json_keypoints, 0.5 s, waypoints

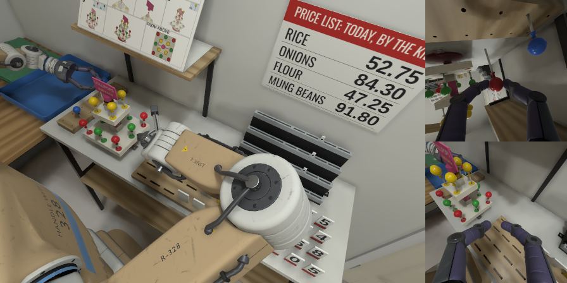R 412 4 1071, 45 62 -64, 81 -59 0, 17, tips 0 -17 146, 0 17 146. L 480 436 973, 53 -78 -34, 85 49 19, 20, tips 0 19 146, 0 -18 146. Base. Camera 118 -364 1617, 55 32 -77, 62 -78 12
{"right": {"points": [358.0, -70.8, 1147.6, 397.3, 14.6, 1070.7, 427.2, -7.3, 1070.6], "thumb": [0.0, -17.0, 145.7], "index": [0.0, 16.6, 146.4]}, "left": {"points": [416.6, 529.1, 1013.6, 497.3, 445.7, 977.2, 463.2, 425.8, 969.3], "thumb": [0.0, 19.1, 145.7], "index": [0.0, -17.8, 146.4]}, "base": [0.0, 0.0, 0.000]}

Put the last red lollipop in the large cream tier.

{"right": {"points": [357.8, -70.7, 1147.6, 397.0, 14.8, 1070.7, 427.1, -7.2, 1070.6], "thumb": [0.0, -17.2, 145.3], "index": [0.0, 16.8, 146.5]}, "left": {"points": [440.5, 454.0, 1040.5, 478.0, 345.9, 1002.2, 453.4, 342.1, 997.2], "thumb": [0.0, 11.1, 143.3], "index": [0.0, -5.7, 142.0]}}
